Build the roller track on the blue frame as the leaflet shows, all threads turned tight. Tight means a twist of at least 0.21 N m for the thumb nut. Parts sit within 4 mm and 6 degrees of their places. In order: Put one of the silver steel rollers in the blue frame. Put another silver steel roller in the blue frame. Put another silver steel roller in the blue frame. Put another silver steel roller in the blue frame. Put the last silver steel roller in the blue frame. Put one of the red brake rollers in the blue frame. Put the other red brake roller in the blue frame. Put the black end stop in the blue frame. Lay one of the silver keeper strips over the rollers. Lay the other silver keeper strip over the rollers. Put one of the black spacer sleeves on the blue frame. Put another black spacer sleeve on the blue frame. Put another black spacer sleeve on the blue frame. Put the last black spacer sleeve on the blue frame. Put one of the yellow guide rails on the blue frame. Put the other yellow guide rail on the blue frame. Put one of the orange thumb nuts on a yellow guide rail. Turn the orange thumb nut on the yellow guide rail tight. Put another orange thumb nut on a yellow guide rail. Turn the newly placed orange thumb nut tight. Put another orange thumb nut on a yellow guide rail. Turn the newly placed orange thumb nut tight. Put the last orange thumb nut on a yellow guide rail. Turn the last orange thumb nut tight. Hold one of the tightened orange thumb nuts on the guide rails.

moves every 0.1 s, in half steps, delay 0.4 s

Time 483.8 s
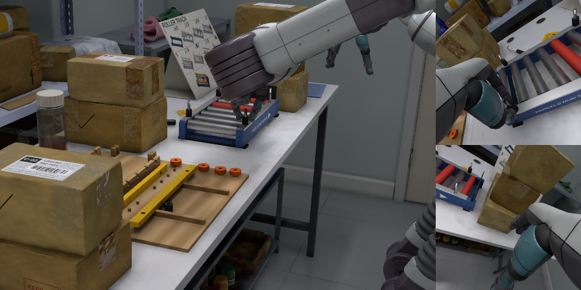C520 R615610756500600500419500559119t521486652i530630654m506630655e725601687 L528629676496600501597504476006t521461653i524425655m509445579e517568559

Lm500500504
Lm500500503
L500494500m500500503
L501476498e492484503
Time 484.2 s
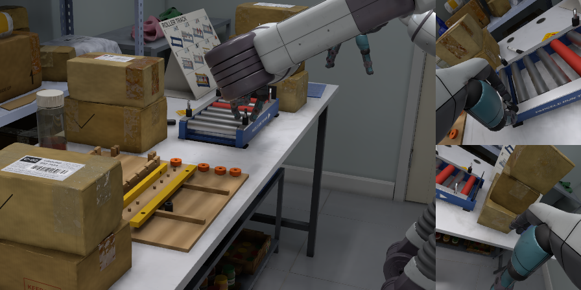C520 R615610756500600500419500559119t521486652i530630654m506630655e725601687 L528629676496600501597504476013t521466653i523419655m509447583e517568559

L497454492500502500500m500500503e486472493
L489436477500506500500m500499502e480460472
L482436452500510500500m500499502e478456442
L471452425500516500500e482454403
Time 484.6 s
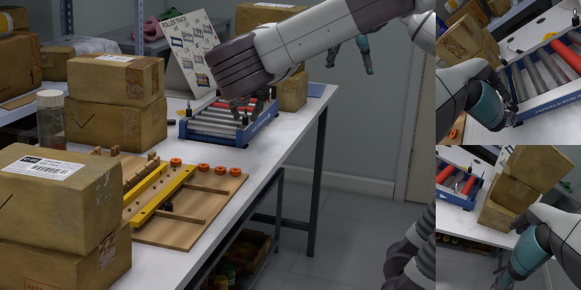C520 R615610756500600500419500559119t521486652i530630654m506630655e725601687 L528628676496600501597504476014t521466653i523417655m509447589e517568559

L461478404498522499500e488458373
L457494395498526499500e500458354
L458504393501528498500e512458349
L458506393501528498500e523454348
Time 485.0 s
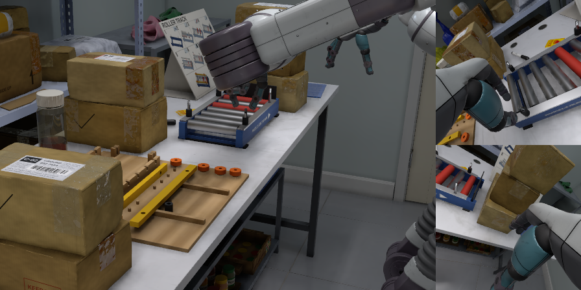C520 R615610757500600500419500559119t521486652i530630654m506630655e725600687 L526617672496600502596505472014t521467653i523417655m509446592e513561554

L458508393501530498500e533452351
L457506395501532498500e541448357
L458508393501532498500e549446363
L458508393501532498500e555444373
